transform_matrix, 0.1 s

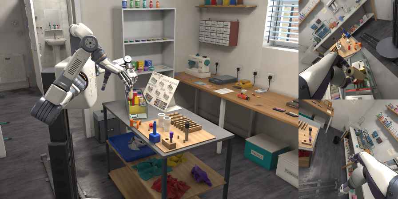R 320 -421 526, 0 0 -100, 100 0 0, 96, tips 15 -12 123, 21 106 124, 4 106 125, -13 107 122, -28 104 102. L 314 595 242, 1 -2 -100, -41 91 -2, 16, tips 16 -25 124, 16 -68 125, 6 -45 63, -10 -43 56, -22 -42 51. Base. Camera 468 -1582 869, 0 95 -33, 100 0 -1
right matrix: 0.000 1.000 -0.001 0.320 1.000 0.000 0.000 -0.421 0.000 -0.001 -1.000 0.526; gripper: 0.096; thumb: 0.015 -0.012 0.123; index: 0.021 0.106 0.124; middle: 0.004 0.106 0.125; ring: -0.013 0.107 0.122; little: -0.028 0.104 0.102
left matrix: -0.910 -0.414 0.007 0.314 -0.414 0.910 -0.024 0.595 0.004 -0.024 -1.000 0.242; gripper: 0.016; thumb: 0.016 -0.025 0.124; index: 0.016 -0.068 0.125; middle: 0.006 -0.045 0.063; ring: -0.010 -0.043 0.056; little: -0.022 -0.042 0.051
base: 0.000 0.000 0.000

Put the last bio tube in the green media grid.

left matrix: -0.910 -0.414 0.005 0.313 -0.414 0.910 -0.024 0.595 0.005 -0.024 -1.000 0.218; gripper: 0.001; thumb: 0.017 -0.041 0.120; index: 0.017 -0.052 0.120; middle: 0.006 -0.044 0.063; ring: -0.010 -0.044 0.055
